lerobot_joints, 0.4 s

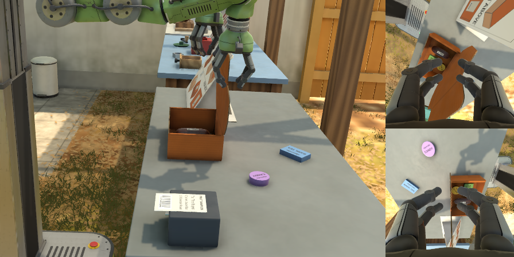R joints 6 18 65 25 136 138 -56, 605 -214 1069, 0 14 -99, -100 0 0, 30, tips 19 -23 147, 18 23 146, -18 23 146, -18 -23 146. L joints -10 7 72 36 72 -155 -72, 553 89 1090, -2 -9 -100, 87 49 -7, 30, tips 18 23 147, 18 -23 146, -18 -22 146, -18 22 146. Torso joints 822. Base. Camera 435 -1421 1384, 5 93 -36, 100 -3 6
{"right_j1.pos": 5.5, "right_j2.pos": 17.7, "right_j3.pos": 65.2, "right_j4.pos": 24.5, "right_j5.pos": 135.6, "right_j6.pos": 138.2, "right_j7.pos": -55.8, "right_grip.pos": 24, "right_thumb_x.pos": 18.7, "right_thumb_y.pos": -22.9, "right_thumb_z.pos": 146.6, "right_index_x.pos": 18.4, "right_index_y.pos": 22.9, "right_index_z.pos": 146.3, "right_middle_x.pos": -18.4, "right_middle_y.pos": 23.0, "right_middle_z.pos": 146.2, "right_ring_x.pos": -18.4, "right_ring_y.pos": -22.5, "right_ring_z.pos": 146.4, "left_j1.pos": -10.2, "left_j2.pos": 6.6, "left_j3.pos": 72.1, "left_j4.pos": 36.5, "left_j5.pos": 72.1, "left_j6.pos": -155.0, "left_j7.pos": -71.8, "left_grip.pos": 23, "left_thumb_x.pos": 18.4, "left_thumb_y.pos": 23.0, "left_thumb_z.pos": 146.5, "left_index_x.pos": 18.4, "left_index_y.pos": -22.6, "left_index_z.pos": 146.2, "left_middle_x.pos": -18.4, "left_middle_y.pos": -22.4, "left_middle_z.pos": 146.5, "left_ring_x.pos": -18.4, "left_ring_y.pos": 22.2, "left_ring_z.pos": 146.2, "t1.pos": 822.5, "forward.pos": 0.0, "left.pos": 0.0, "turn_left.pos": 0.0}

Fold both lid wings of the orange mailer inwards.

{"right_j1.pos": 5.5, "right_j2.pos": 17.7, "right_j3.pos": 65.3, "right_j4.pos": 24.5, "right_j5.pos": 135.6, "right_j6.pos": 138.2, "right_j7.pos": -55.8, "right_grip.pos": 24, "right_thumb_x.pos": 18.7, "right_thumb_y.pos": -23.1, "right_thumb_z.pos": 146.7, "right_index_x.pos": 18.4, "right_index_y.pos": 23.2, "right_index_z.pos": 146.3, "right_middle_x.pos": -18.4, "right_middle_y.pos": 23.4, "right_middle_z.pos": 146.3, "right_ring_x.pos": -18.4, "right_ring_y.pos": -22.5, "right_ring_z.pos": 146.5, "left_j1.pos": -6.6, "left_j2.pos": 13.3, "left_j3.pos": 61.9, "left_j4.pos": 41.3, "left_j5.pos": 73.6, "left_j6.pos": -155.4, "left_j7.pos": -90.8, "left_grip.pos": 24, "left_thumb_x.pos": 18.4, "left_thumb_y.pos": 22.6, "left_thumb_z.pos": 146.0, "left_index_x.pos": 18.4, "left_index_y.pos": -23.2, "left_index_z.pos": 146.2, "left_middle_x.pos": -18.4, "left_middle_y.pos": -22.6, "left_middle_z.pos": 146.1, "left_ring_x.pos": -18.4, "left_ring_y.pos": 22.9, "left_ring_z.pos": 146.3, "t1.pos": 822.5, "forward.pos": 0.0, "left.pos": -0.1, "turn_left.pos": 0.0}
